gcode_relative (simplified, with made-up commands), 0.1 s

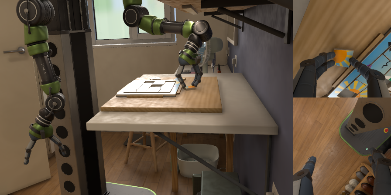R -105 -266 669, -8 11 -99, 67 74 3, 126, tips 0 -75 146, 12 74 147, -12 74 147. L 418 104 903, 1 1 -100, -78 -62 -1, 34, tips 0 26 146, 12 -25 147, -12 -25 146. Base. Camera 669 -1126 1166, -34 91 -25, 94 33 -5

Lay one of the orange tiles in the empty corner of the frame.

T2 G91 G1 X0.0 Y0.0 Z0.0 A0.0 B0.0 C0.0 S15.3
T2 M100 (thumb) 0.0 -16.7 -6.9
T2 M100 (index) 0.0 11.6 -3.6
T2 M100 (middle) 0.0 11.4 -3.6
